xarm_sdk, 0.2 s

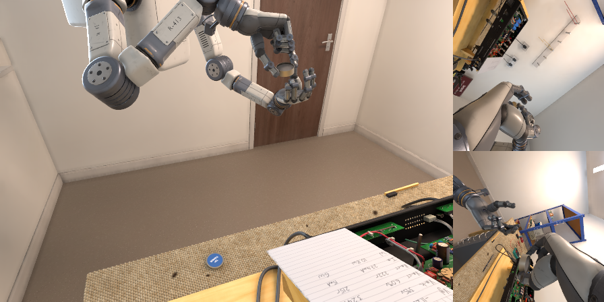R 476 -102 397, 56 -15 -81, 57 78 25, 21, tips 15 22 124, 16 71 126, 7 45 63, -10 43 56, -22 42 51. L 487 35 367, 3 -31 95, -68 69 25, 54, tips 15 -12 125, 24 -81 125, 6 -82 126, -10 -40 66, -21 -39 60. Camera 632 -696 533, -39 76 -51, 89 45 -1
right.set_servo_cartesian([475.9, -102.0, 396.9, 162.7, 31.6, 134.6])
right.set_gripper_position(188)
right.move_thumb(15.3, 21.6, 124.4)
right.move_index(15.9, 71.1, 125.6)
right.move_middle(6.6, 44.6, 63.2)
right.move_ring(-10.3, 43.1, 55.6)
right.move_little(-22.1, 42.3, 50.8)
left.set_servo_cartesian([487.0, 35.4, 366.7, 14.6, -10.7, 41.9])
left.set_gripper_position(480)
left.move_thumb(15.1, -12.3, 124.8)
left.move_index(23.6, -81.2, 125.4)
left.move_middle(6.5, -81.8, 125.9)
left.move_ring(-9.9, -40.2, 66.0)
left.move_little(-21.1, -39.0, 59.7)

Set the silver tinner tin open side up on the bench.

right.set_servo_cartesian([463.2, -144.9, 365.9, 164.8, 32.7, 134.2])
right.set_gripper_position(53)
right.move_thumb(15.7, 33.4, 122.3)
right.move_index(17.0, 59.3, 123.3)
right.move_middle(6.6, 44.1, 63.6)
right.move_ring(-10.6, 43.4, 55.5)
right.move_little(-21.5, 41.8, 51.2)
left.set_servo_cartesian([487.2, 39.0, 356.8, 14.6, -10.6, 41.9])
left.move_thumb(15.1, -11.9, 124.8)
left.move_index(23.6, -81.4, 125.4)
left.move_middle(6.4, -82.1, 125.8)
left.move_ring(-10.0, -40.3, 66.0)
left.move_little(-20.9, -38.9, 59.8)
